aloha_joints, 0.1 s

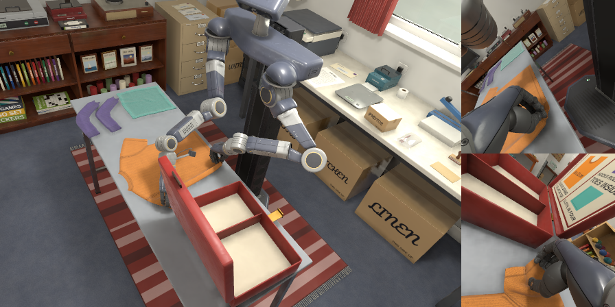R joints -54 52 51 43 -4 -59 -60, 515 204 24, 2 4 -100, 34 94 5, 30, tips 15 24 124, 21 69 125, 4 70 125, -12 70 122, -27 72 109. L joints 90 58 -135 124 65 -50 -49, 221 115 40, 0 0 -100, 0 100 0, 0, tips 16 -53 119, 25 -47 123, 4 -54 125, -12 -48 122, -27 -50 110. Torso joints 576. Base. Camera 932 960 1120, -49 -54 -68, -81 56 13
[1.566, 1.019, -2.362, 2.157, 1.143, -0.870, -0.861, 0.00, 0.016, -0.053, 0.119, 0.025, -0.047, 0.123, 0.004, -0.054, 0.125, -0.012, -0.048, 0.122, -0.027, -0.050, 0.110, -0.936, 0.902, 0.882, 0.750, -0.066, -1.036, -1.046, 0.32, 0.015, 0.024, 0.124, 0.021, 0.069, 0.125, 0.004, 0.070, 0.125, -0.012, 0.070, 0.122, -0.027, 0.072, 0.109, 0.576, 0.000, 0.000, 0.000]

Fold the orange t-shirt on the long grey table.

[1.566, 1.019, -2.363, 2.158, 1.142, -0.870, -0.861, 0.00, 0.019, -0.070, 0.108, 0.020, -0.037, 0.117, 0.005, -0.045, 0.120, -0.012, -0.048, 0.122, -0.027, -0.050, 0.110, -0.929, 0.897, 0.881, 0.731, -0.059, -1.014, -1.055, 0.32, 0.014, 0.024, 0.125, 0.022, 0.070, 0.125, 0.004, 0.070, 0.125, -0.012, 0.070, 0.122, -0.028, 0.072, 0.109, 0.576, 0.000, 0.000, 0.000]
